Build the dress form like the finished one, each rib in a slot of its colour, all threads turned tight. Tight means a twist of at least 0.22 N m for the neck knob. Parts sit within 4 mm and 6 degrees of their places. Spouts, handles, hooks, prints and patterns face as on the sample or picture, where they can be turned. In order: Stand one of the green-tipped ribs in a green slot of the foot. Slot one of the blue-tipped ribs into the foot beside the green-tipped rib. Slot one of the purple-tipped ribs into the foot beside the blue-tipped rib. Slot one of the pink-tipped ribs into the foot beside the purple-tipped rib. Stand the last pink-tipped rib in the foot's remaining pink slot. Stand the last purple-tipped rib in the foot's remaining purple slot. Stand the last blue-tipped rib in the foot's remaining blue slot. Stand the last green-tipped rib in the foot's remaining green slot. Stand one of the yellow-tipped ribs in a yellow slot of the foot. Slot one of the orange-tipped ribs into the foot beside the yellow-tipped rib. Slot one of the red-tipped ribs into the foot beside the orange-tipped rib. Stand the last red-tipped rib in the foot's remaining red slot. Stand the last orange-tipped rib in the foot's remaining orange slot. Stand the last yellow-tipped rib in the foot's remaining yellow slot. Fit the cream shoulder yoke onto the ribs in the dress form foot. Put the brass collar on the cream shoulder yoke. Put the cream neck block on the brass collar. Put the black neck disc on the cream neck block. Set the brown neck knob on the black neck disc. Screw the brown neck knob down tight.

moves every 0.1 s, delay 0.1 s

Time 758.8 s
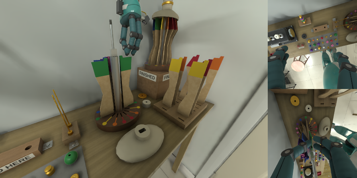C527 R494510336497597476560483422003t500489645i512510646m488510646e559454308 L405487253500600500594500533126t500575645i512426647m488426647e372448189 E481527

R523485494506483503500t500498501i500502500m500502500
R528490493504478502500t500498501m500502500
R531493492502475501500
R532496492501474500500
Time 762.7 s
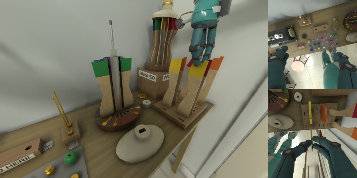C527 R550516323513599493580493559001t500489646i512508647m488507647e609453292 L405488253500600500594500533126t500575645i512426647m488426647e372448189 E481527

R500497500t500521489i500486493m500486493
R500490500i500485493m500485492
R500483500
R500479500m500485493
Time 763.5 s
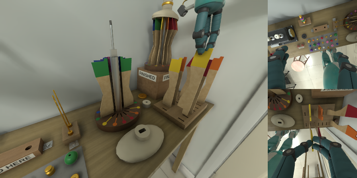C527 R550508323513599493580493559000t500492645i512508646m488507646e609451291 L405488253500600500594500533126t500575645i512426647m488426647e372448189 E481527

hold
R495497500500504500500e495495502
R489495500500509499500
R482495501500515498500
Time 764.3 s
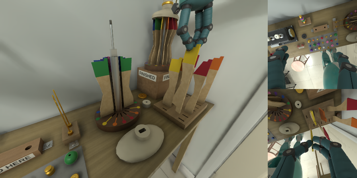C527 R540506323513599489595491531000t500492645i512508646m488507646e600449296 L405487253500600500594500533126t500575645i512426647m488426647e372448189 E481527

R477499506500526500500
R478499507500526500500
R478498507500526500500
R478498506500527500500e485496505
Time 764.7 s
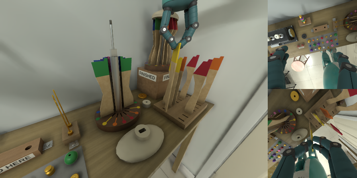C527 R530505326507598484599491493000t500492645i512508646m488507646e592449300 L405487253500600500594500533126t500575645i512426647m488426647e372448189 E481527

R478499505500527500500e486495504
R478499505500526501500
R479499505500526501500
R478499505500526500500
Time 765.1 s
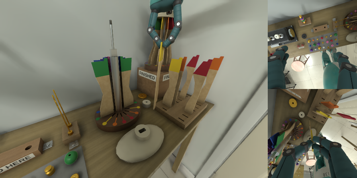C527 R520504328500598482589492455000t500492645i512508646m488507646e586448303 L405487253500600500594500533126t500575645i512426647m488426647e372448189 E481527

R477500504500527500500
R477501503500527501500
R477501503500526501500
R476502503500526500500
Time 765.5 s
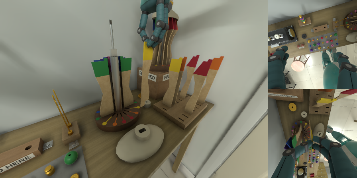C527 R511504329494598483568492427000t500492645i512508646m488507646e581448304 L405487253500600500594500533126t500575645i512426647m488426647e372448189 E481527

R476503502500526500500
R478505501500522500500
R481507501500517500500
R487509500500511500500
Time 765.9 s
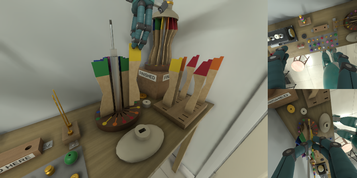C527 R500505330487598487532492406000t500492645i512508646m488507646e575448305 L405487253500600500594500533126t500575645i512426647m488426647e372448189 E481527

R493510500500506501500
R497507500
R499502500500500500500
hold
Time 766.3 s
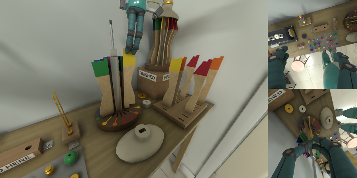C527 R496509331485598489522492403000t500492645i512508646m488507646e573449306 L405487253500600500594500533126t500575645i512426647m488426647e372448189 E481527

hold
hold
R501501500
R502502500e501497499
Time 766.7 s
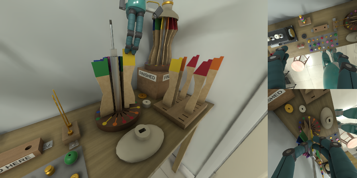C527 R496509330485598489522492403000t500492645i512508646m488507646e573449306 L405487253500600500594500533126t500575645i512426647m488426647e372448189 E481527

R502505500
R500506500
R500506500
hold
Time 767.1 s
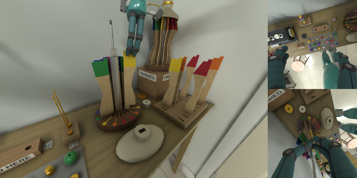C527 R496511331485598489522492403000t500492645i512508646m488507646e573449306 L405487253500600500594500533126t500575645i512426647m488426647e372448189 E481527

hold
hold
R500503500
R500506500
R499508500
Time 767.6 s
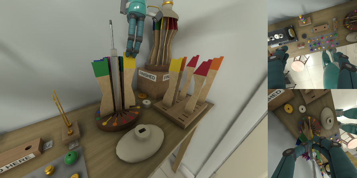C527 R496512331485598489522492403000t500492645i512508646m488507646e573449306 L405487253500600500594500533126t500575645i512426647m488426647e372448189 E481527

R499507500
hold
hold
hold
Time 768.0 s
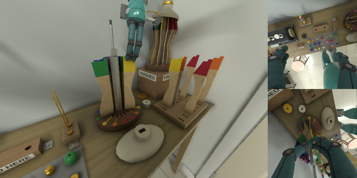C527 R496515331485598489522492403000t500492645i512508646m488507646e573450306 L405487253500600500594500533126t500575645i512426647m488426647e372448189 E481527

R500501500t500510496i500492497m500492497
Rt500499500i500499500m500499500
R500496499t500499500i500501500m500501500
R500489499500499499500t500498500i500503500m500503500
R504482500500498499500t500498499i500503499m500503499
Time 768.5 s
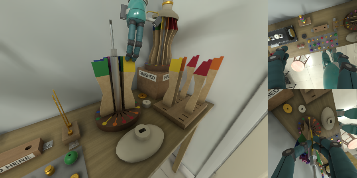C527 R496514330485598489522492403001t500490646i512509646m488508647e573450306 L405487253500600500594500533126t500575645i512426647m488426647e372448189 E481527

R509478502500495500500
R520480504500489500500t500498500i500501500m500502500
R530485505499482499500i500501501m500502501
R536490506499477499500t500498501i500501501
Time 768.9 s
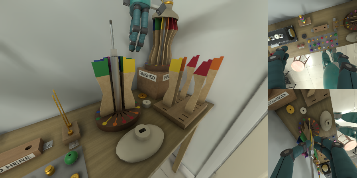C527 R499507331486598488528492404005t500488645i512511646m488511646e575447305 L405487253500600500594500533126t500575645i512426647m488426647e372448189 E481527

R539494507500475499500
R539496507501474500500i500501500m500501500
R539497506501474500500
R540499506500474500500
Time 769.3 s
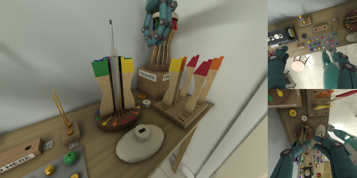C527 R517503334493599484562492422009t500487646i512512647m488512647e584448303 L405487253500600500594500533126t500575645i512426647m488426647e372448189 E481527

R539499506500473500500e519499492
R540499507501473500500
R540499506501473500500
R540501506500473500500
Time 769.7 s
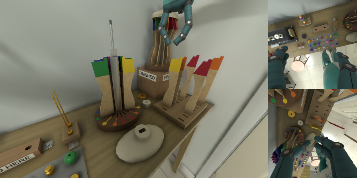C527 R534502337500599484587492452009t500486646i512513646m488513647e593448300 L405487253500600500594500533126t500575645i512426647m488426647e372448189 E481527

R539501506500473500500
R539501506501473501500
R540501506501474501500
R540501506500474500500
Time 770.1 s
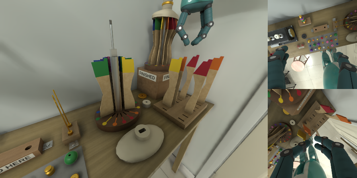C527 R549502339505599485599493485009t500486646i512513646m488513647e602450296 L405487253500600500594500533126t500575645i512426647m488426647e372448189 E481527

R539502506500473500500
R539504506500473500500
R539504505500474500500
R536506505500476500500
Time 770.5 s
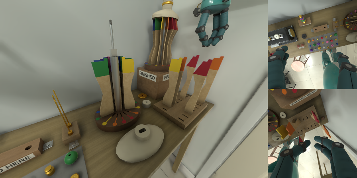C527 R569503342510599489595493529009t500486646i512513646m488513647e610451290 L405487253500600500594500533126t500575645i512426647m488426647e372448189 E481527

R532508505500478500500e513500488
R523511503500484500500e509498491
R512511502500491500500e506501494
R505508501
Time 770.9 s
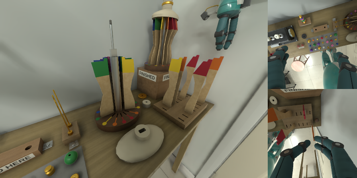C527 R583507344513599492582493557009t500486646i512513646m488513647e615451286 L405487253500600500594500533126t500575645i512426647m488426647e372448189 E481527

hold
hold
hold
R499506500
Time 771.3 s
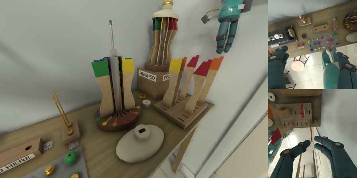C527 R584509345514599492580493559009t500486646i512513646m488513647e616452286 L405488253500600500594500533126t500575645i512426647m488426647e372448189 E481527

R499512500
R500515500
R500513500
R500510500
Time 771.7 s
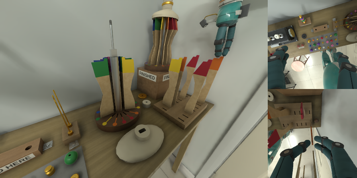C527 R584512345514599492580493559009t500486646i512513646m488513647e616453286 L405488253500600500594500533126t500575645i512426647m488426647e372448189 E481527

R500507500
hold
hold
R500500500
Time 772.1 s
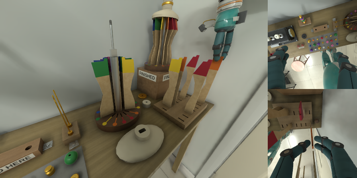C527 R584516345514599492580493559009t500486646i512513646m488513647e616454286 L405488253500600500594500533126t500575645i512426647m488426647e372448189 E481527

hold
Rt500505500i500496500m500496500
Ri500495500m500495500
Rt500505500m500495500
Rt500505500i500495500m500495500
Rt500502499i500499499m500499499
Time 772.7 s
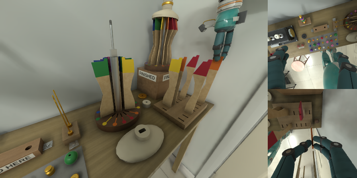C527 R584516345514599492580493559002t500490646i512510647m488509647e616454286 L405488253500600500594500533126t500575645i512426647m488426647e372448189 E481527

Rt500509496i500494497m500493497
Rt500516491i500488494m500487494
Rt500521488i500484492m500484492
R500499500m500484492
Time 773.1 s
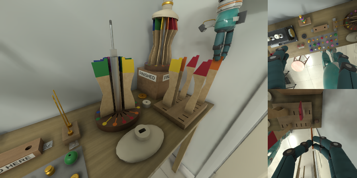C527 R584516345514599492580493559000t500492645i512509646m488508647e616454286 L405488253500600500594500533126t500575645i512426647m488426647e372448189 E481527

R500493500i500484493m500484492
R500486500
R500481500
R500480500
